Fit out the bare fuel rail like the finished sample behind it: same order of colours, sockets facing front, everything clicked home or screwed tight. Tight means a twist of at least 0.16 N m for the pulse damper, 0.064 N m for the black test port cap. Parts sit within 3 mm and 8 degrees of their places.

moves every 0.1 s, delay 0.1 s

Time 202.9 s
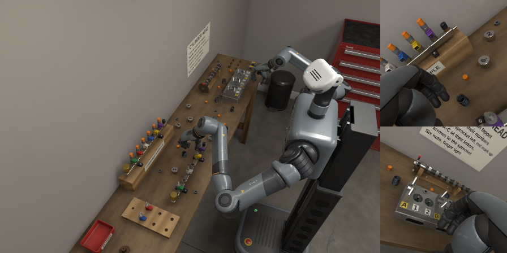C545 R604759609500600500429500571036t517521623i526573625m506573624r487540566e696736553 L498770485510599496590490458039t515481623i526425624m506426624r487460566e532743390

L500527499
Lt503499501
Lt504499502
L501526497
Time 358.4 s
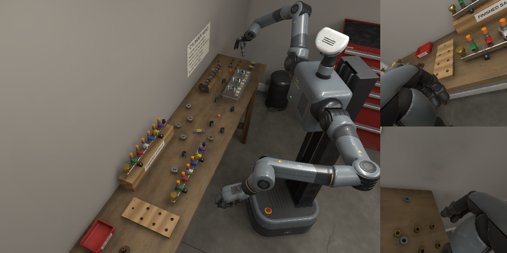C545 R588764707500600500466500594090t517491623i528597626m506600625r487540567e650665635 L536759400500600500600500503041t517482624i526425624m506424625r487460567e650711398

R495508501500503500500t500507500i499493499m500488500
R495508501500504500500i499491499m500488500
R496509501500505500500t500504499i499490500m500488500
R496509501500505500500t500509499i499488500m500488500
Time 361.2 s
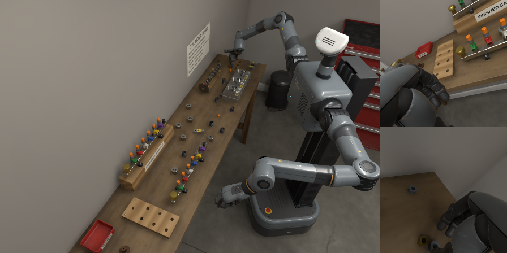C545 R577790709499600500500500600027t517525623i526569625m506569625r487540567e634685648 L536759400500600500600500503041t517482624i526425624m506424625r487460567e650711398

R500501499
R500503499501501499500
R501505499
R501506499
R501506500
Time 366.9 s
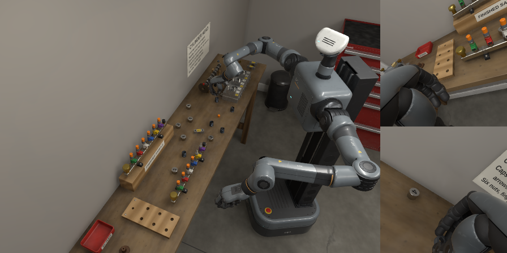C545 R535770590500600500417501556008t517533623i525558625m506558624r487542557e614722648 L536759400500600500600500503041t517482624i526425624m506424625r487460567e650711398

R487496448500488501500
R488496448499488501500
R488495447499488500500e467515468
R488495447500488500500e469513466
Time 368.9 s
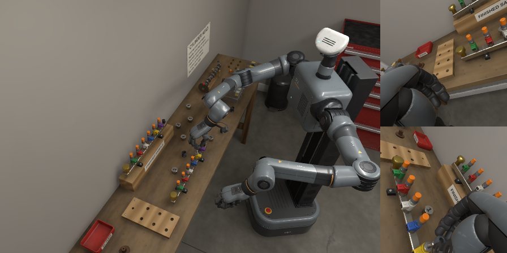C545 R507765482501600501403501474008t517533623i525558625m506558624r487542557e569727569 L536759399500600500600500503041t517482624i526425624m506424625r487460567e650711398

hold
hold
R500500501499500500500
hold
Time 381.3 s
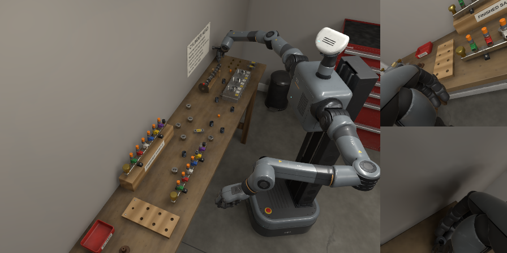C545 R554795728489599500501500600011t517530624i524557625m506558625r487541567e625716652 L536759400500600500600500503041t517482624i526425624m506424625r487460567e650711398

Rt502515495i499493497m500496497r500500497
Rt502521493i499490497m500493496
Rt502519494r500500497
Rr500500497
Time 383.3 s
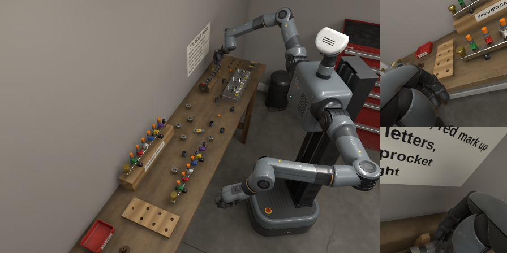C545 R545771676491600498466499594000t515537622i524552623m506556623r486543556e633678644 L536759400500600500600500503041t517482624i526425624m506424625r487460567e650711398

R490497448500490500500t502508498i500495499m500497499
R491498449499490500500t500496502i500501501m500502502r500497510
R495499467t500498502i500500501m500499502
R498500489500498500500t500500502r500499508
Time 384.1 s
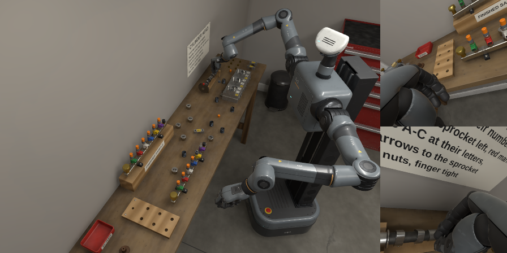C545 R540770650492600497451499587000t517540623i524552624m506551624r487540567e632680645 L536759400500600500600500503041t517482624i526425624m506424625r487460567e650711398

R505505505500512499500t501495500i501507501m500508501
R507507508500516498500t500486501i501513501m500517501r500500501
R507507509500518498500t500484501i501512500m500517501
R507508508500518498500i501511500
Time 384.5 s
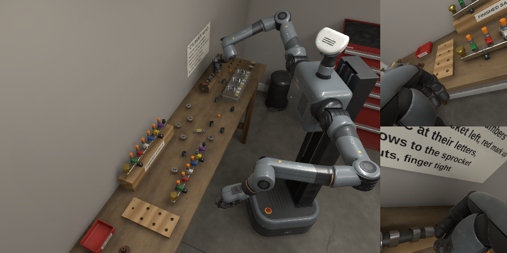C545 R541772652493600498465499594006t517536623i524558625m506559625r487540566e632684647 L536759400500600500600500503041t517482624i526425624m506424625r487460567e650711398

R506507508500517498500m500504500
R506507507500517498500
R507507508500517498500
R507507508500517498500
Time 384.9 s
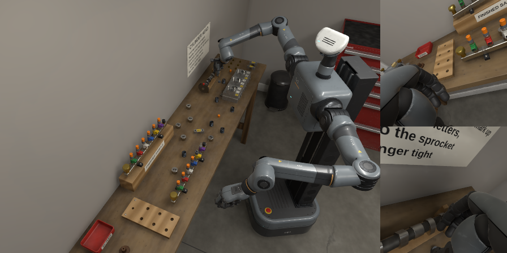C545 R545776656495600499494501600028t517525624i525569625m506569625r487540567e630696651 L536759400500600500600500503041t517482624i526425624m506424625r487460567e650711398

R507507509500517497500
R507507508500517497500
R506507507501517498500
R505510506501516499500
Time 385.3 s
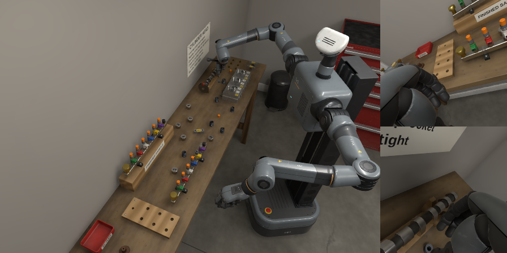C545 R548778660498600499517501599028t517524624i526569625m506569625r487540567e628703652 L536759400500600500600500503041t517482624i526425624m506424625r487460567e650711398

R504514505500515498500
R502521503500511499500
R501528502
R501522501
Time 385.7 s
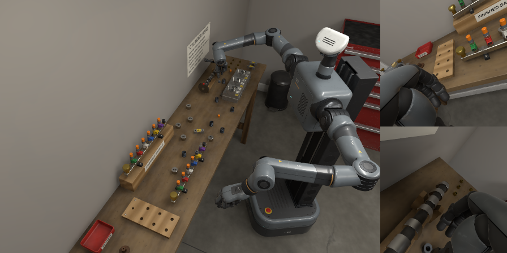C545 R550786662500600500539500592028t517524624i526569625m506569625r487540567e624714652 L536759400500600500600500503041t517482624i526425624m506424625r487460567e650711398

R501509500
hold
hold
hold
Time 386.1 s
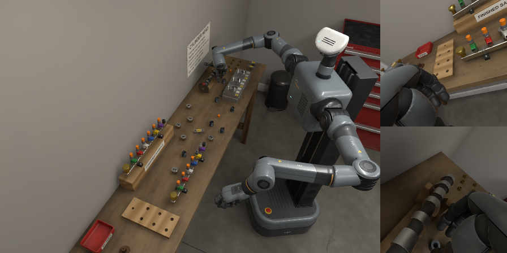C545 R550790662500600500538500592028t517524624i526569625m506569625r487540567e624715652 L536759400500600500600500503041t517482624i526425624m506424625r487460567e650711398

R500502500
R500504500500500499500
R500505500
R500505500
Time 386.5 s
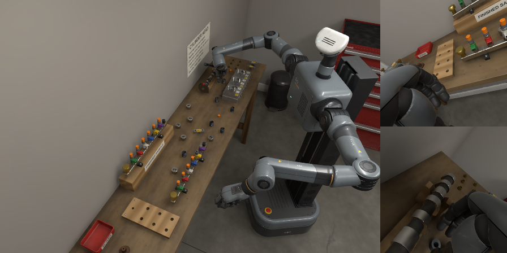C545 R550791662500600500538500592028t517524624i526569625m506569625r487540567e623716652 L536759400500600500600500503041t517482624i526425624m506424625r487460567e650711398

R501505500
R501506500
R501506500
R500506500
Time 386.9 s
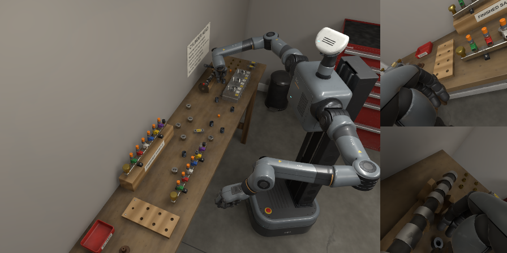C545 R550794662500600500538500592028t517524624i526569625m506569625r487540567e623718652 L536759400500600500600500503041t517482624i526425624m506424625r487460567e650711398

R500505500
R500505500
R500505500
R500500500
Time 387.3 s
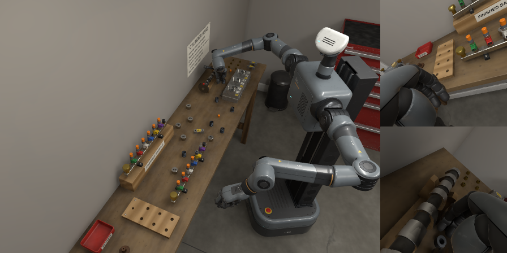C545 R550796662500600500539500592028t517524624i525569625m506569625r487540567e623719651 L536759400500600500600500503041t517482624i526425624m506424625r487460567e650711398

hold
hold
hold
hold
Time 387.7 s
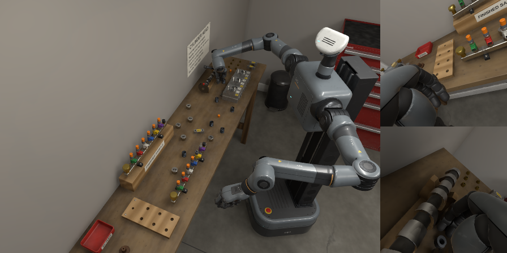C545 R550796662500600500538500592028t517524624i525569625m506569625r487540567e623718651 L536759400500600500600500503041t517482624i526425624m506424625r487460567e650711398

hold
Rt500506500i500495500m500495500
R500501500499500500500t500507500i499494500m500494500
Ri499493500m500494500
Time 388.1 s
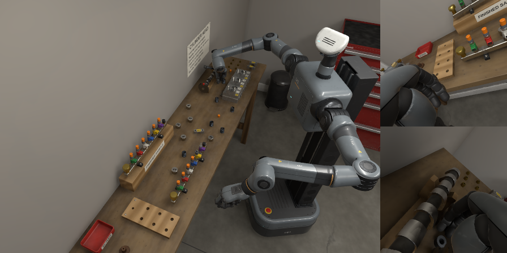C545 R550795662500600500538500592023t517527624i525567625m506566625r487540567e623718651 L536759400500600500600500503041t517482624i526425624m506424625r487460567e650711398

Rt500506500i499493500m500494500
Rt500505500i499493500m500494500
Rt500505499i499492499m500494499
Rt500502499i500495499m500498499
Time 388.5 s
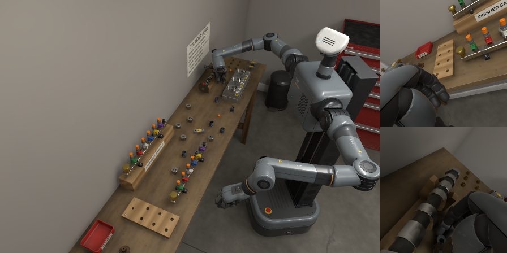C545 R550795662500600500539500592011t517532624i525560626m506560626r487540567e623718652 L536759400500600500600500503041t517482624i526425624m506424625r487460567e650711398

Rt501510497i500494498m500496498r500500499
Rt502518495i499492497m500493497r500500497
Rt502523492i499489496m500490495
Rr500500497
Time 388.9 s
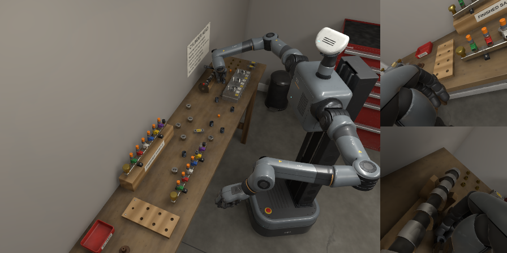C545 R550795662500600500539500592009t517534624i525559625m506559625r487541565e623718652 L536759400500600500600500503041t517482624i526425624m506424625r487460567e650711398

Rt502520492r500500497
R500498500t502520493r500500497
R500483500r500500497
R500465498500499501500t502517494i499490496m500491496r500500497
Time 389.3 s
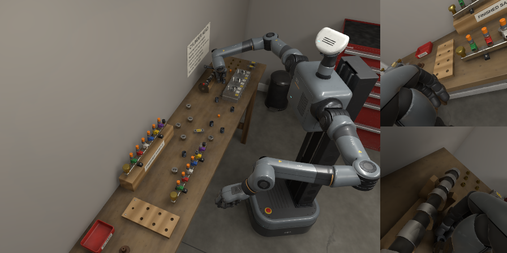C545 R550793662500600499538500592008t517534624i525559625m506559625r487541560e623717652 L536759400500600500600500503041t517482624i526425624m506424625r487460567e650711398

R498457488500495501500t501514496i499492497m500493497
R496459475500490500500r500501498
R492473461500486499500t501507498i500495499m500497499r500501498
R489487450500484500500t502508497i499494498m500497499
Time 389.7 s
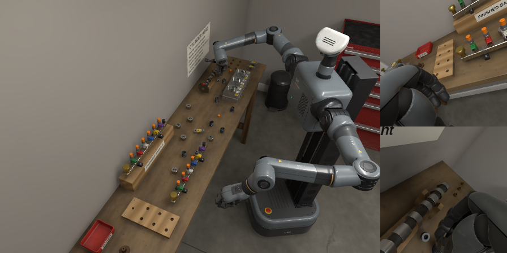C545 R549777655500600500529500596000t517543621i524554624m506553622r487541558e625708652 L536759400500600500600500503041t517482624i526425624m506424625r487460567e650711398

R490496456500487500500t500497502i500498500m500499502r500499509
R495499478500493500500t500498502i500498500
R499500495i500498501m500499502
Rt500502500i500498500m500499500
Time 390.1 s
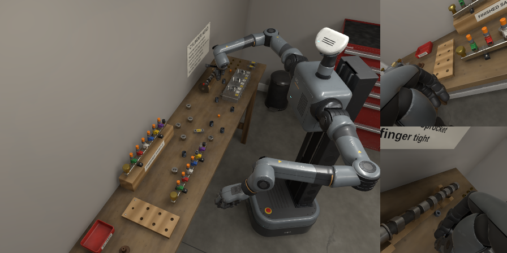C545 R545776640500600500513500599000t517541623i524553625m506552624r487540566e621711651 L536759400500600500600500503041t517482624i526425624m506424625r487460567e650711398

Rt501509497i500495498m500496498r500500499
R501503508502504500500t501506497i500497498m500498498
R502507518504511501500t501499499i500502499m500504499r500500499
R503509524504515502500t500492501i501507500m500509501r500500501
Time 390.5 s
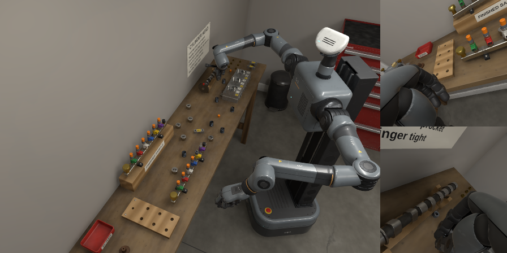C545 R546776643500600502518498598000t517542622i524553624m506551623r487540565e621711651 L536759400500600500600500503041t517482624i526425624m506424625r487460567e650711398

R504510526505515502500t500491501i501508500m500509501
R504510526505515501500m500506501
R503510525505515502500
R503511524505516502500
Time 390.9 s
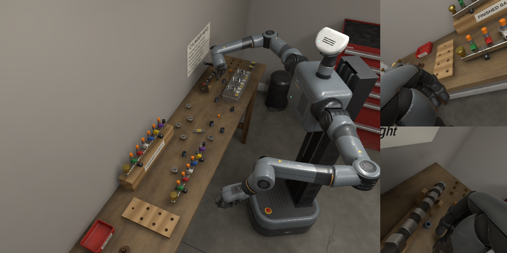C545 R547781654498600509540492591011t517534623i525561624m506561624r487540566e620714651 L536759400500600500600500503041t517482624i526425624m506424625r487460567e650711398

R503514523505516501500
R502518518504511501500
R501522512502506501500
R501517506
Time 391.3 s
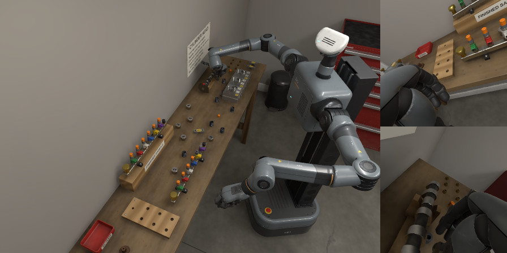C545 R549787663499599515557488581011t517533623i525561624m506561624r487540566e618719650 L536759400500600500600500503041t517482624i526425624m506424625r487460567e650711398

hold
R500500500501500500500
R500499500
R500500500
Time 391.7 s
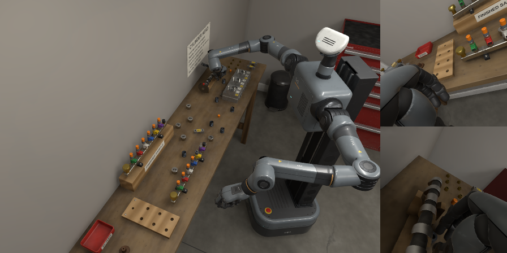C545 R549791664499599516559488580012t517533623i525561624m506561624r487540566e617722650 L536759400500600500600500503041t517482624i526425624m506424625r487460567e650711398

R500502499
R501503497
R501503496
R501504497
